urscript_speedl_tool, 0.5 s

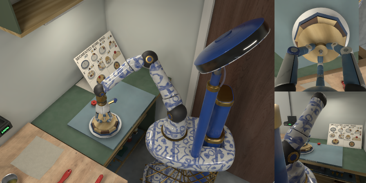R -214 1297 1063, 0 100 0, 9 0 -100, 34, tips 0 -24 146, 23 13 147, -22 13 146. Base. Camera 1380, 0 70 71, 100 1 0

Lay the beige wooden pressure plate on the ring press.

speedl(in_tool([0.000, 0.000, 0.000, 0.00, 0.00, 0.00]), a=5)
rq_move(162)
set_thumb([0.000, -0.023, 0.001])
set_index([0.020, 0.010, 0.001])
set_middle([-0.020, 0.010, 0.001])
set_base([0.000, 0.000, 0.000])
